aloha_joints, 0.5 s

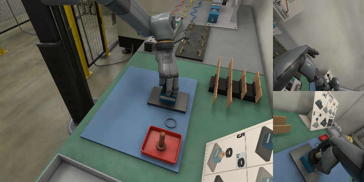R joints 77 75 -113 114 54 -78 151, 507 -376 946, 0 0 -100, 14 -99 0, 51, tips 16 12 124, 27 81 125, 6 77 124, -14 43 56. L joints -29 64 -11 120 5 37 137, 423 214 1155, 4 -99 16, -100 -4 0, 96, tips 17 13 122, 29 -106 124, 6 -107 125, -18 -107 121. Torso joints 779. Base. Camera 445 -858 1379, -9 72 -69, 99 10 -3
[-0.509, 1.116, -0.194, 2.101, 0.081, 0.654, 2.390, 1.00, 0.017, 0.013, 0.122, 0.029, -0.106, 0.124, 0.006, -0.107, 0.125, -0.018, -0.107, 0.121, 1.341, 1.302, -1.972, 1.989, 0.946, -1.369, 2.633, 0.53, 0.016, 0.012, 0.124, 0.027, 0.081, 0.125, 0.006, 0.077, 0.124, -0.014, 0.043, 0.056, 0.779, 0.000, 0.000, 0.000]

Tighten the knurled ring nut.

[-0.509, 1.116, -0.194, 2.101, 0.081, 0.654, 2.390, 1.00, 0.017, 0.013, 0.122, 0.029, -0.106, 0.124, 0.006, -0.107, 0.125, -0.018, -0.107, 0.121, 1.342, 1.300, -1.971, 1.987, 0.950, -1.370, 2.635, 0.75, 0.017, 0.003, 0.124, 0.028, 0.091, 0.125, 0.006, 0.091, 0.124, -0.014, 0.041, 0.062, 0.780, 0.000, 0.000, 0.000]
